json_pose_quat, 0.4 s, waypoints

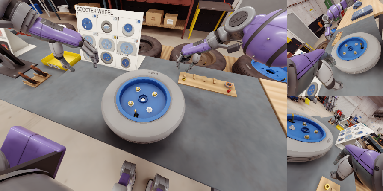R 606 -35 105, 0 4 -100, 5 100 4, 14, tips 15 27 124, 15 67 126, 7 44 74, -10 40 66. L 373 317 198, 0 0 -100, -64 76 0, 60, tips 15 -9 124, 21 -85 125, 4 -84 125, -12 -85 122. Base. Head 19 55. Camera 179 24 412, 55 19 -81, 33 -94 0
{"right": {"position": [0.606, -0.035, 0.105], "rotation": [0.000, 0.027, 0.999, 0.020], "gripper": 0.014, "thumb": [0.015, 0.027, 0.124], "index": [0.015, 0.067, 0.126], "middle": [0.007, 0.044, 0.074], "ring": [-0.010, 0.040, 0.066]}, "left": {"position": [0.373, 0.317, 0.198], "rotation": [0.001, -0.343, 0.939, 0.000], "gripper": 0.060, "thumb": [0.015, -0.009, 0.124], "index": [0.021, -0.085, 0.125], "middle": [0.004, -0.084, 0.125], "ring": [-0.012, -0.085, 0.122]}, "base": [0.000, 0.000, 0.000], "head": [0.333, 0.951]}

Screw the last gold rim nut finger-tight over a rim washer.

{"right": {"position": [0.635, -0.066, 0.054], "rotation": [0.002, -0.036, 0.999, 0.022], "gripper": 0.013, "thumb": [0.015, 0.026, 0.124], "index": [0.016, 0.067, 0.126], "ring": [-0.010, 0.040, 0.065]}, "left": {"position": [0.373, 0.317, 0.197], "rotation": [0.000, -0.343, 0.939, 0.000], "ring": [-0.012, -0.084, 0.122]}}
